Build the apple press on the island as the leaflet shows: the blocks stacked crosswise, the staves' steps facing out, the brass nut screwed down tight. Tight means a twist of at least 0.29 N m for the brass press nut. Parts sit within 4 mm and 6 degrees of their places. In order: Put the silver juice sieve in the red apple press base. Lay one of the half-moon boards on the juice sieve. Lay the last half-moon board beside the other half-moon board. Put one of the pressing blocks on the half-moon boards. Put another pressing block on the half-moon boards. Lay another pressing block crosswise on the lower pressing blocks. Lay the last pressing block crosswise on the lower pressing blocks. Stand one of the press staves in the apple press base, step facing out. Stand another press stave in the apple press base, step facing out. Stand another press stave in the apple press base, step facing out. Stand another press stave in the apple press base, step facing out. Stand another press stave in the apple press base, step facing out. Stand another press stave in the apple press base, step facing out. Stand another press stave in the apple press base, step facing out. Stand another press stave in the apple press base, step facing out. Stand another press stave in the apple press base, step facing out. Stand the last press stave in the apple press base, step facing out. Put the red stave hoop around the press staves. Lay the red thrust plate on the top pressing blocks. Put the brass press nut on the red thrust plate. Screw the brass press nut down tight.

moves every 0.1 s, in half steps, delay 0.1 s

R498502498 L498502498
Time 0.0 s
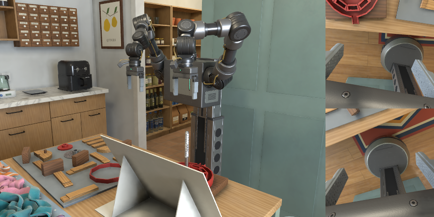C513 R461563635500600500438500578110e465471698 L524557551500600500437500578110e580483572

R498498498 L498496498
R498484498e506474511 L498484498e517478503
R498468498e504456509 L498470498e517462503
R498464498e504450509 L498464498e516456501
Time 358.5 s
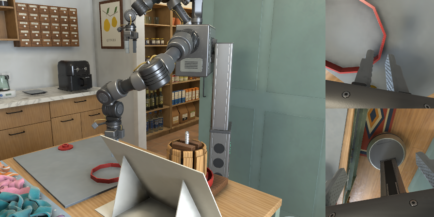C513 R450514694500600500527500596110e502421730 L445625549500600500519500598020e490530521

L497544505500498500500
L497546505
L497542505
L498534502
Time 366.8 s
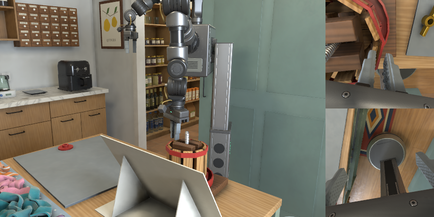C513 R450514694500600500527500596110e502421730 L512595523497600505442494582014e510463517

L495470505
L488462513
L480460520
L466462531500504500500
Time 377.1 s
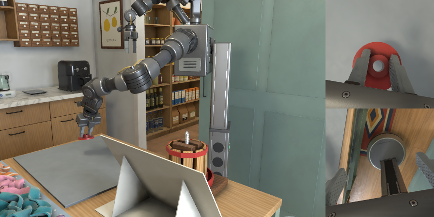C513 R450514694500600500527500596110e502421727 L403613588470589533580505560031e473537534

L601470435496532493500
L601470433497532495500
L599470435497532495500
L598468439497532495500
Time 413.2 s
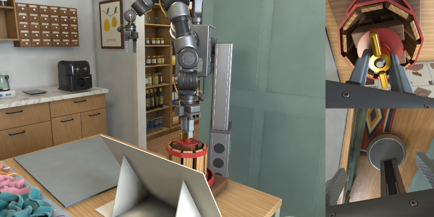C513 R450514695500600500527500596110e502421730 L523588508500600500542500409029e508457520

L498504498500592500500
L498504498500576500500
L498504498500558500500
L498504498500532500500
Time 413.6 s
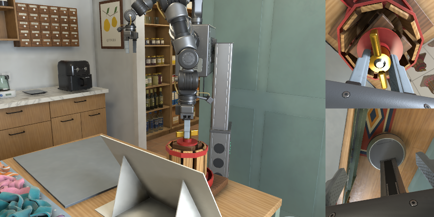C513 R450514695500600500527500596110e502421730 L523588508500600500484500401029e505458520

L498504498500516500500
hold
hold
L496504499500502498518
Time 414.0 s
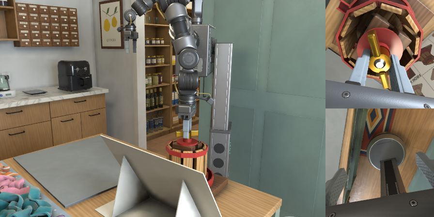C513 R450514695500600500527500596110e502421730 L524588508500600500470500404030e505459520

hold
hold
hold
hold
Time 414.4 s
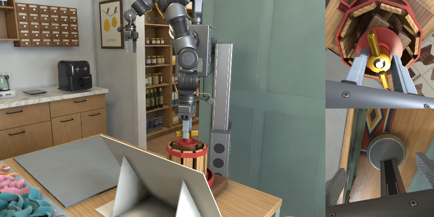C513 R450514695500600500527500596110e502421730 L524588508500600500470500405044e505459520

hold
hold
hold
hold
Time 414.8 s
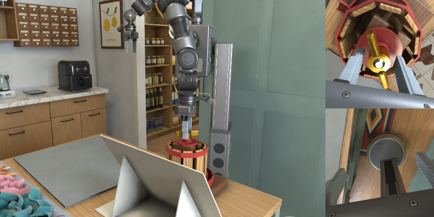C513 R450514694500600500527500596110e502421730 L523588508500600500470500405048e505459520

L498498500
L498494500
L498488500
L496482501
L496472503
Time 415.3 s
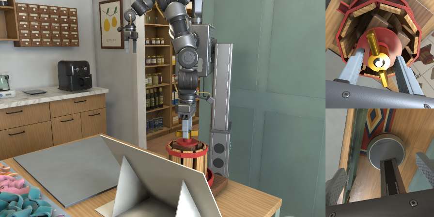C513 R450514694500600500527500596110e502421730 L524587508500600500470500405048e505457521

L497464507
L499454515
L500448520
L504444530
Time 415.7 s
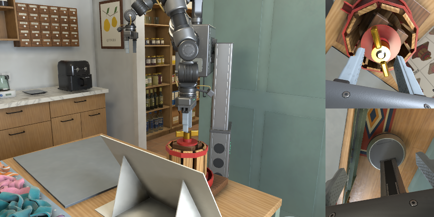C513 R450514694500600500527500596110e502421730 L524579509500600500470500405048e505451524

L505444536
L506446542
L506452542
L506460538
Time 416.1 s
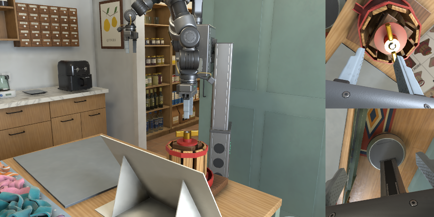C513 R450514694500600500527500596110e502421730 L525568516500600500470500405048e505440531

L504470530
L502480520
L500490510
L497496505
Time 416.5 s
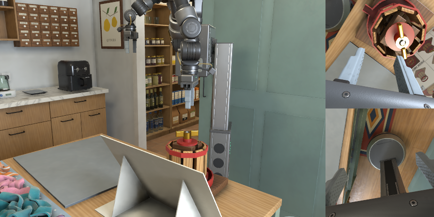C513 R450514695500600500527500596110e502421730 L527561522500600500470500405048e505433537

hold
hold
hold
hold
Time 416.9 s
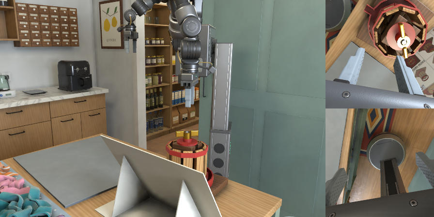C513 R450514694500600500527500596110e502421730 L527560523500600500470500405048e505432538

hold
hold
hold
hold
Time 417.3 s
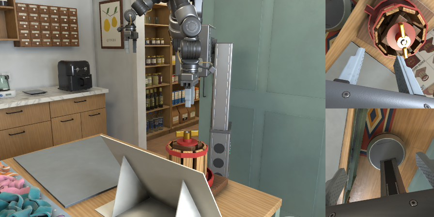C513 R450514694500600500527500596110e502421730 L527560523500600500470500405048e505432538

hold
hold
hold
hold
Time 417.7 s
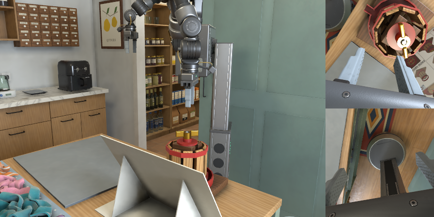C513 R450514694500600500527500596110e502421730 L527560523500600500470500405048e505432538

done
